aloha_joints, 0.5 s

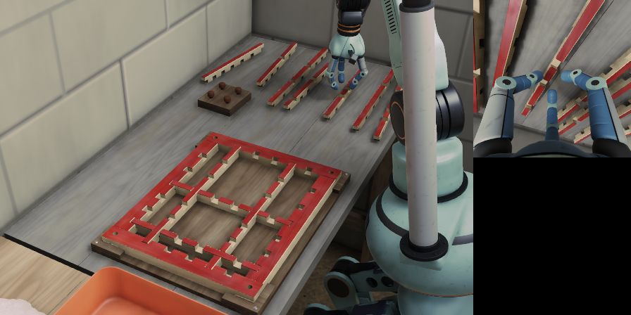R joints 50 17 115 12 42 -61, 257 -331 50, -1 0 -100, 100 3 -1, 34, tips 0 -25 147, 21 13 147, -21 13 147. Torso joints 166. Base. Camera -245 1161 889, 40 -71 -58, -87 -49 0
[0.879, 0.297, 2.001, 0.212, 0.736, -1.057, 0.24, 0.000, -0.025, 0.147, 0.021, 0.013, 0.147, -0.021, 0.013, 0.147, 0.166, 0.000, 0.000, 0.000]

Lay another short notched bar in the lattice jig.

[0.876, 0.317, 2.011, 0.222, 0.702, -1.066, 0.24, 0.000, -0.025, 0.147, 0.021, 0.013, 0.147, -0.022, 0.012, 0.147, 0.166, 0.000, 0.000, 0.000]
